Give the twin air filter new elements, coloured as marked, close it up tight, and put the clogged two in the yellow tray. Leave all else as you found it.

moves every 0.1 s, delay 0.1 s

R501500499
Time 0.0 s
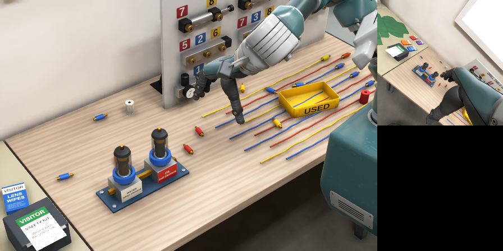C539 R511680491499600499429500571096t515488623i521606624m504606625r487607622l472604602e575634543

hold
Ri501500500r500489501l500498501
Ri502500500m501500500r500458494l502476507
Rm502500500r502436467l506446496
Rm502500500r503447447l507438468
Ri501500500r502475452l504460454
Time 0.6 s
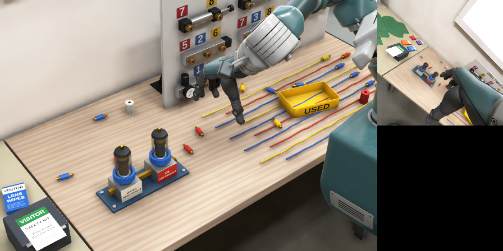C539 R511680491499600499429500571096t515488623i523605624m505606625r488565615l474579609e575634543

Rl502486464
Rr500500493
Rr500500498l501500497
R500498499l501500498
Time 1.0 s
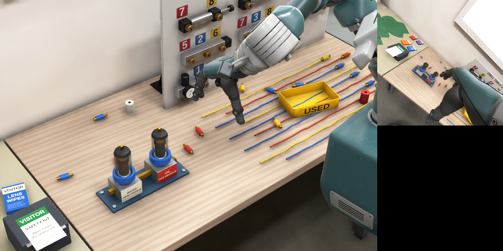C539 R511680491499600499429500571096t515488623i524605624m506606625r490540568l478538564e575634543

R500494499r500500499l501500498e500495500
R501489499e500489500
R501484499l500500498e499483501
R501480499e499479501
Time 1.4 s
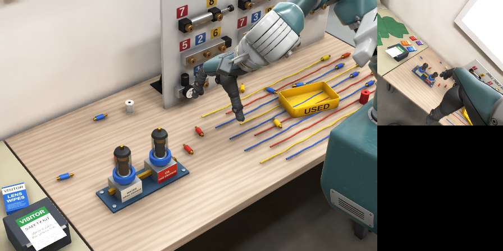C539 R511678491499600499429500571096t515488623i524605624m506606625r490540566l479538562e575632543

R500475499e500476500
R501471498l500501499e501476499
R501473498e501477499
R501477499e500478500
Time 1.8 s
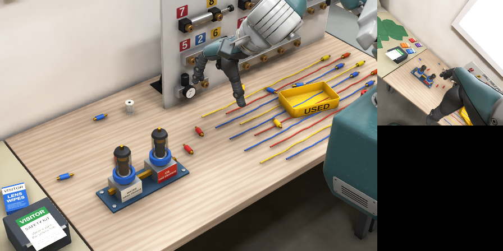C539 R511668491499600499429500571096t515488623i524605624m506606625r490540566l479538560e575623543

R500479499e499479501
R500478499e499479501
R501477499e500478500
R501478499e500478500
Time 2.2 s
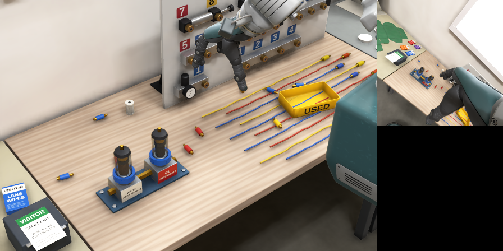C539 R511658491499600499429500571096t515488623i524605624m506606625r490540566l478539560e575614543

R501478499e500478500
R501478499e500478500
R501478499e500479500
R501480499e499480501
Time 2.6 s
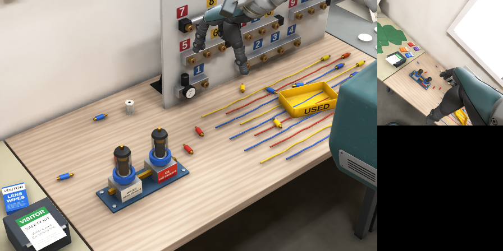C539 R511650491499600499429500571096t515488623i524605624m506606625r490540566l478539560e575604543

R500478499e499479500
R500478498e499478500
R501477498e500478500
R501478498e500479500
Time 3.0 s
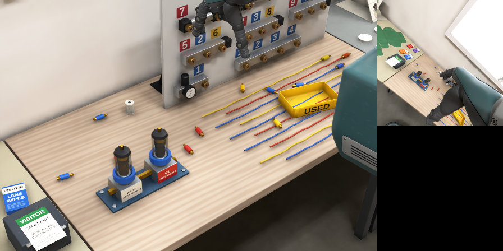C539 R511640491499600499429500571096t515488623i524605624m506606625r490540566l478539560e575595543

R501479499e500479501
R501479499e499479501
R501480499e499479501
R501482499e499479501
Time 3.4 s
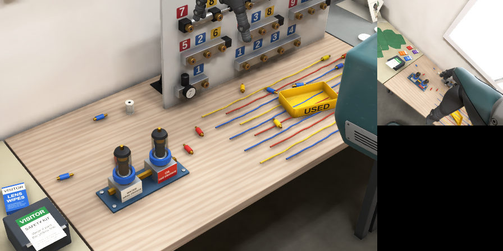C539 R511631491499600499429500571096t515488623i524605624m506606625r490540566l478539560e575587543

R501487499e499482501
R500492499e499490501
R500497499
hold
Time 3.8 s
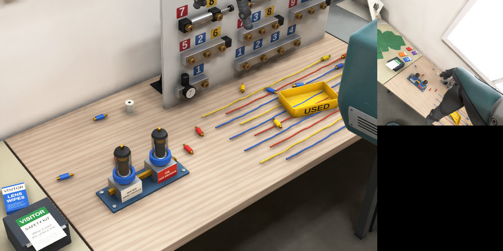C539 R511626491499600499429500571096t515488623i524605624m506606625r490540566l478539560e575580543

hold
hold
hold
B503504500
B510513500
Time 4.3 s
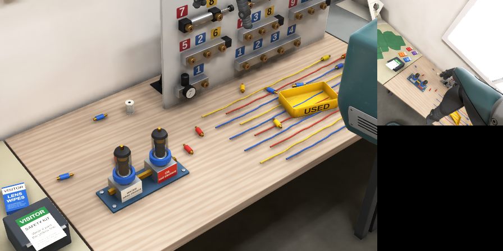C539 R511626491499600499429500571096t515488623i524605624m506606625r490540566l478539560e575580543

B518524500
B525535500
B531543500
B536549500
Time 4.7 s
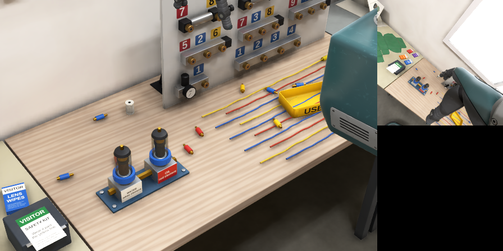C539 R498625489499600499429500571096t515488623i524605624m506606625r490540566l478539560e564580541

B539553500
B540555500
B540554499
B538552499
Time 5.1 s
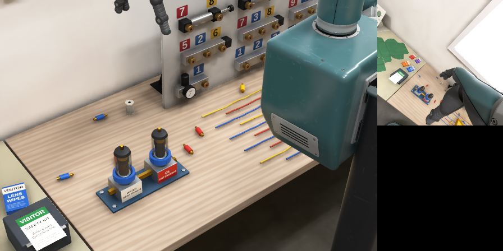C539 R471626485499600499429500571096t515488623i524605624m506606625r490540566l478539560e539580538

B535548500
B530542500
B524533500
B517523500
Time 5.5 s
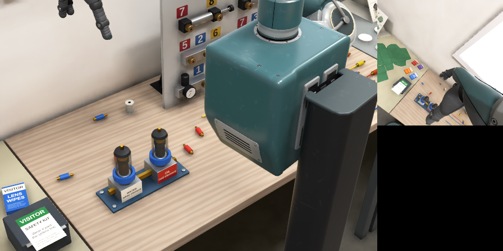C539 R447626481500600499429500571096t515488623i524605624m506606625r490540566l478539560e514580534

B510513500
hold
hold
hold
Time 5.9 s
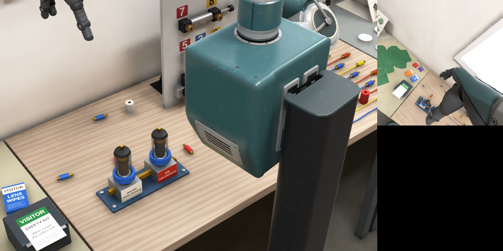C539 R442625480500600499429500571096t515488623i524605624m506606625r490540566l478539560e506579533

hold
hold
hold
hold
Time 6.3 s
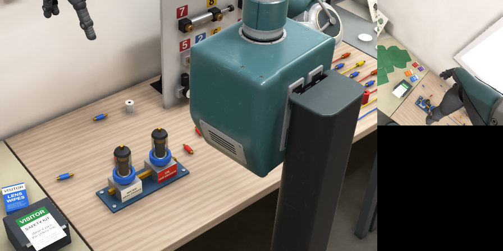C539 R442626481499600499429500571096t515488623i524605624m506606625r490540566l478539560e506580533

hold
hold
R501500499
R500501500499501500500
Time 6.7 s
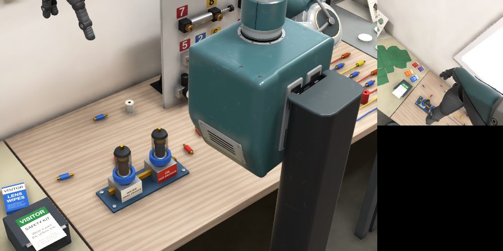C539 R442625480499600499429500571096t515488623i524605624m506606625r490540566l478539560e506580533

R498502500497503501500
R497502501495505502500
R496503502493508502500
R495505504491510502500
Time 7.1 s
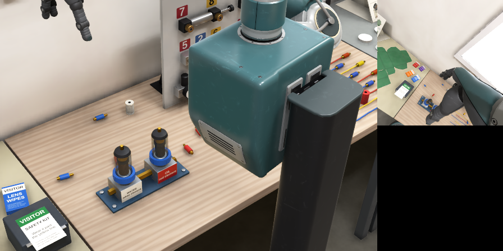C539 R441626481498600494433503574096t515488623i524605624m506606625r490540566l478539560e506580534

R493506505488513503500
R492507507486515504500
R491509508485518504500
R490510509483521504500
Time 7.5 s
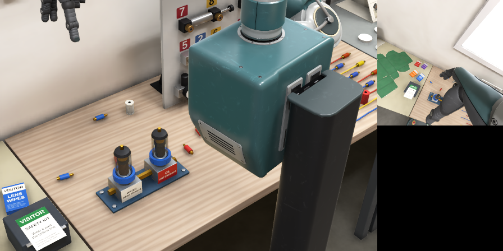C539 R437629483491597478448514584096t515488623i524605624m506606625r490540566l478539560e505583538

R489512511481524503500
R488513513480526503500
R488515515479528502500
R488517517479531501500
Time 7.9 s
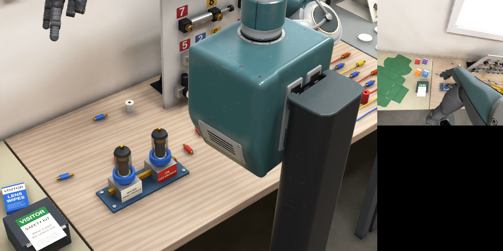C539 R432633487478589460473533590096t515488623i524605624m506606625r490540566l478539560e505589544

R488519519478534501500
R488522520477536500500
R489525522477538498500e500528522
R491527524477540496500
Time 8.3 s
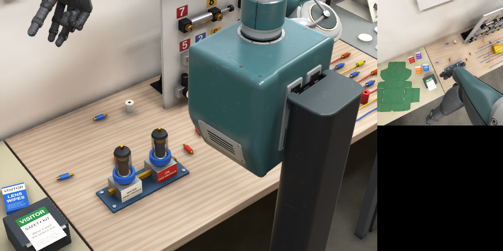C539 R425641496452572450519564574096t515488623i524605624m506606625r490540566l478539560e505597553

R493530525476542494500
R495533525476544492500
R497536525477544490500e504531519
R500539525478545489500e506532519
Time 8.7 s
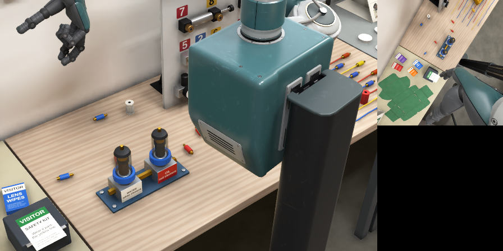C539 R422654508431562463557578525096t515488623i524605624m506606625r490540566l478539560e507608561

R503541524479546487500e507532518
R507543522479546485500e508531516
R510544520480545483500e510531515
R512544517480545481500e509533513
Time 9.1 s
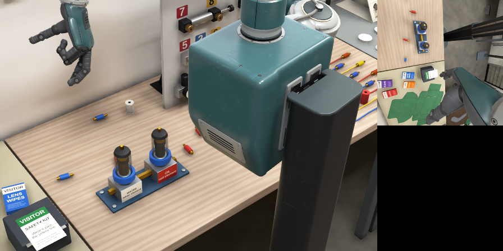C539 R423671519428569489567563461096t515488623i524605624m506606625r490540566l478539560e509621568

R514544514481544480500e511531512
R516544512482543479500e512531511
R518542510483542478500e514528510
R519540507484540478500
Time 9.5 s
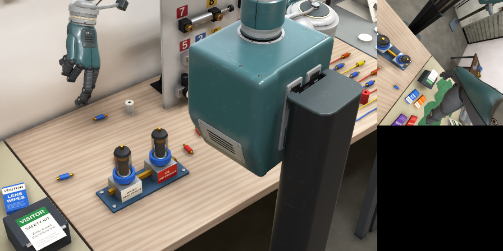C539 R430690526451587507540529413096t515488623i524605624m506606625r490540566l478539560e514633573

R519538504485538478500
R519536502485536478500e513527506
R519534500486534478500e513528505
R518532500487532478500e513524504
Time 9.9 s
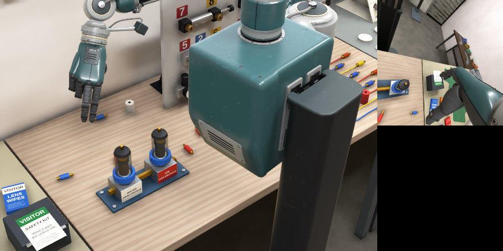C539 R439706528484599503493502400096t515488623i524605624m506606625r490540566l478539560e520643577

R517529499488530479500e512520503
R516526498489527481500e514519503
R514523497490525483500e512518502
R513520497492522484500e510516501
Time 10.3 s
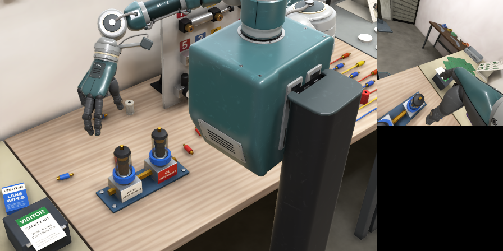C539 R446718528511599487453493412096t515488623i524605624m506606625r490540566l478539560e525652578

R511517497493519485500
R510515497494516487500
R508512497494513489500
R507509497495510492500
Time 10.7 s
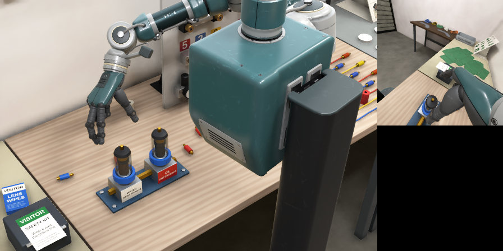C539 R452725527525593472430497428096t515488623i524605624m506606625r490540566l478539560e529657579

R504507498497508494500
R503505498499505496500
hold
hold
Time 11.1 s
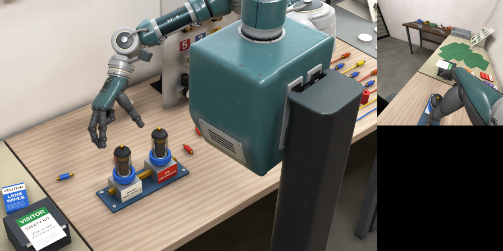C539 R453728526529589465424500436096t515488623i524605624m506606625r490540566l478539560e530658579

R500499499500500500500
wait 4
R501500497
hold
hold
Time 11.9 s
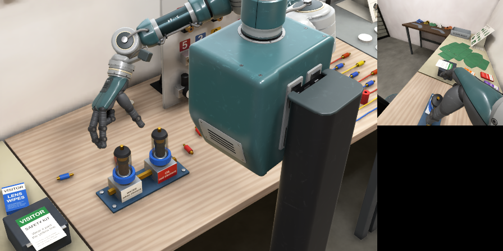C539 R453728526529589465424500436096t515488623i524605624m506606625r490540566l478539560e531658579

R500499498
hold
R499500499t500503501i500494501m500497500
R498505501t500509501i500488501m500491500
R498512502t500512501i500486501m500488500
R499524501500501500500t500511501i500495500m500488500
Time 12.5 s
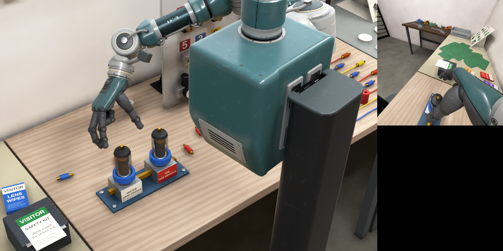C539 R453729527529589465424500436090t515493624i524596626m506601625r490540566l478539560e530659579

R499534500t500504500i500496500m500495500
R500541499t500502500i500501500m501500500
R500541499t500509500i500495500m500497500r500501499l500500499
R500538498t500502500i500499500m500497500
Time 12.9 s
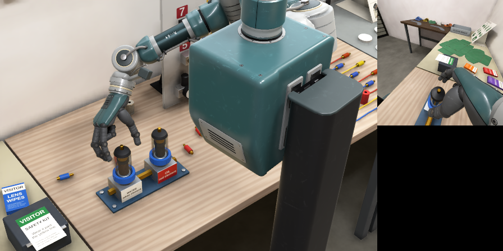C539 R453743527529589465423500436077t515501625i524592626m506594625r490540566l478539560e529666576

R500533498t500507500i500496500m500495500r500500499
R500527498t500498500i500501500m500499500r500500501l501500500
R500521499r500500501
R500514499m500501500
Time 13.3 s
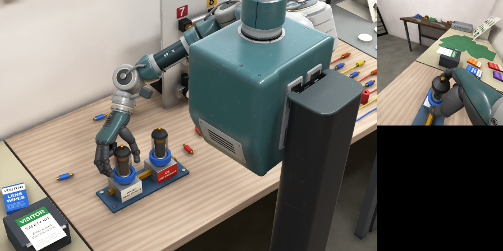C539 R453756527529589465423500436069t515506625i524589626m506590625r490540566l479539559e526675572

R500509499
hold
hold
hold
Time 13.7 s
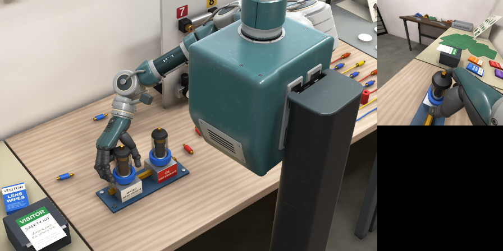C539 R453759527529589465423500436071t515504625i524590626m506590625r490540566l479539559e526677570

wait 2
R500502498t500502500i500498500m500498500
R499505498t500506500m500497500r500500499
R500506498t500501500i500499500m500498500r500499500
R500504499t500506500i500497500m500496500r500500499
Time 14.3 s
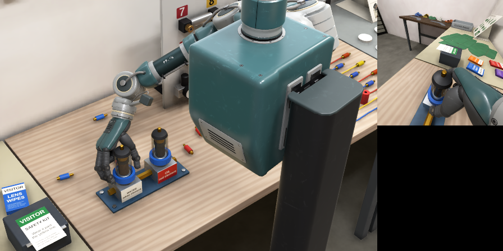C539 R452761527529589465423500436066t515507625i524589626m506588625r490540566l479539559e525678570

R500502499t500498500i500499500m500500499r500500501
Rm500501500
Rm500502500
hold
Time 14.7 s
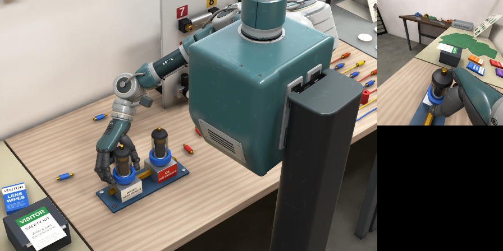C539 R452762527529589465423500436067t515506625i524587626m506588625r490540567l479539559e525679569

Rt500501500i500498500m500497500
Rt500507500i500493500m500491500
Rt500511500i500489500m500489500r500500499
Ri500495500m500495500
Rt500498500i500495500m501500500
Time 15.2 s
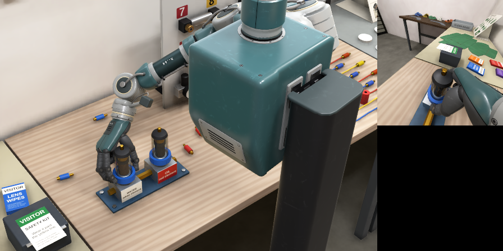C539 R452762527529589465423500436054t515511625i524580626m506581625r490540566l479539559e525679569

Rt501514498i499493499m500492498r500500499l500500499
Rt502532493i499484497m499484495r500500497l500500497
Rt504546486i498478495m499477493
R500499499500498500500t504543487m499479494r500500497
R499499498500489500500i498478495m500478494r500500497l501501498
R499499498500480500500t503537490i498480496m500480495l501501498
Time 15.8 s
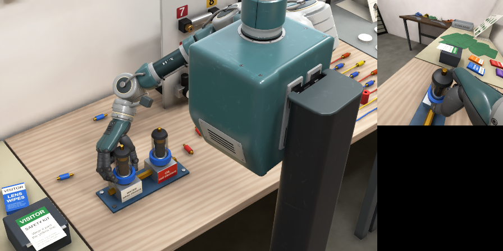C539 R452762527529589465423500436051t515513624i524579625m506579625r490540563l479539557e525679569

R498499497500474500500t502531493i499483497m500483496r500500497l501501498
R499499497500475500500t501525495i499486498m500486497r500500497l500500498
R499499498500483500500t501519497i499489499m500490498l500500498
Rt500515498i499492499m500492499r500501497l500500498
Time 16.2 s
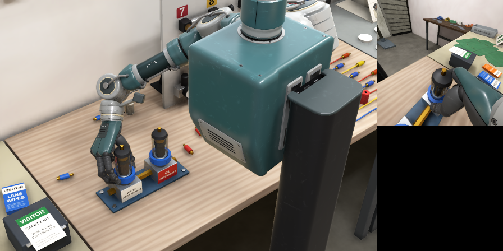C539 R452762527539589476447500415051t516513625i524579625m506579625r490540560l479540554e514680563

Rt500512499i499493499m500493499l500501498
Rt499514498
R500499499501498500500t500521497i499489499m500489498r499501499
R500499498501489500500t501528495i499486498m500486497
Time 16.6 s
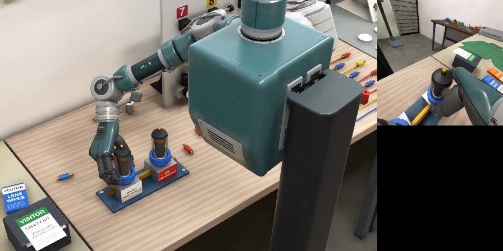C539 R452762527540589478453500412052t516512624i524579625m506579625r490541557l479541552e512680562

R499499498500476500500t501530494i499484498m499484496r500502499
R499500496500461500500
R499499495501449500500i498484497l500501499e451506447
R499499495501443500500t501527494m500485496e456510439
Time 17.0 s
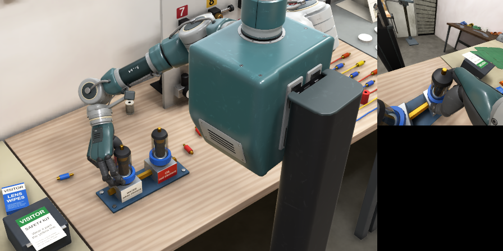C539 R452762527543589487473499404051t515513624i524579626m506579625r490542556l478541551e502680554

R501499495500442500500t500526495i498485497e465508444
R502499495500441500500t500525496i499486498m500486497e477504458
R502499496501441500500t499524496e489505474
R503499497501441500500t499523496i499487498m500487497e499508490
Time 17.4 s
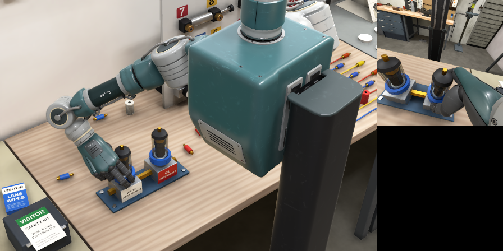C539 R453762526537590525558499419051t516513624i524579625m506579625r490543556l478542551e488683534

R504499497501441500500t499521496e508511501
R504499498500441500500t500520497m500487497e515514509
R504499499500442500500e521517514
R504499500500442501500t501521497m500486497e527518519
